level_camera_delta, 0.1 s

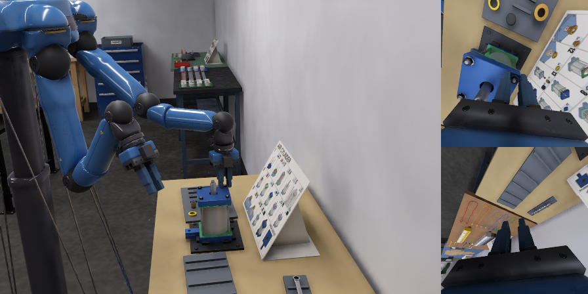R -195 511 1177, 41 86 -31, 59 1 81, 19. L -7 658 1534, 0 100 0, 95 0 33, 19. Base. Camera 843, -1 32 95, 100 3 0

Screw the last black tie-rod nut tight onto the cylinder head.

R500500500 L500500500500447500500 B500500500
